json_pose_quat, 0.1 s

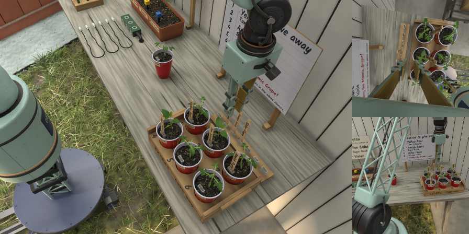R 705 -438 1029, -2 1 -100, -100 -2 2, 26. Base. Camera 291 -800 1672, 29 52 -80, 87 -48 1
{"arm": {"position": [0.705, -0.438, 1.029], "rotation": [0.003, 0.713, -0.701, -0.011], "gripper": 0.026}, "base": [0.000, 0.000, 0.000]}

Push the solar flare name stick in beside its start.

{"arm": {"position": [0.747, -0.457, 1.008], "rotation": [0.000, 0.712, -0.702, 0.001]}}
